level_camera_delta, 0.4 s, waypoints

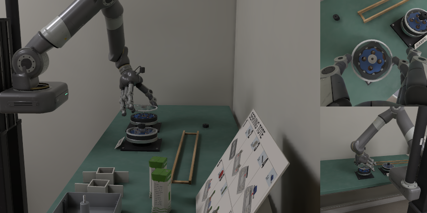R -81 415 1872, 42 82 -40, -67 -1 -74, 116, tips 0 -74 176, 30 97 176, 0 65 178, -30 95 177. Base. Camera 519, 0 22 98, 100 0 0

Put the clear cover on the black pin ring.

R500506501501500500485t500510501i500500500m500486501r500500500 B500500500
